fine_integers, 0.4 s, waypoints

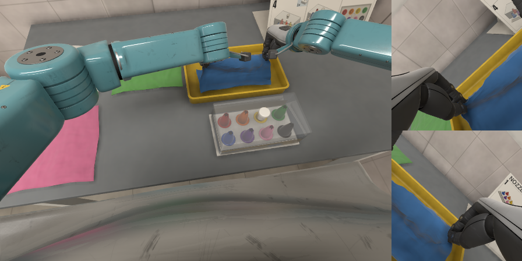R 550 -306 89, 12 0 -99, 99 -1 12, 0, tips 14 42 125, 21 46 124, 6 52 126. L 553 -104 90, 12 0 -99, -99 1 -12, 0, tips 16 -38 125, 22 -50 126, 5 -44 124. Base. Head -9 66. Camera 118 -9 547, 40 -6 -91, -15 -99 0
55048,-30622,8854,21670,21474,1343,0,1383,4189,12451,2114,4640,12433,562,5164,12614,55345,-10417,8968,-21455,21689,-1347,0,1577,-3843,12499,2176,-4976,12551,541,-4429,12436,0,0,0,-1497,11492

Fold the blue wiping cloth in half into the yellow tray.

56895,-30684,6475,21808,21632,1012,0,1969,7490,10719,1772,2734,11392,506,3940,11924,57226,-10443,6505,-21642,21878,-1044,26,1895,-7266,10830,1776,-2655,11373,560,-3567,11915,-4,-8,0,-1507,11489
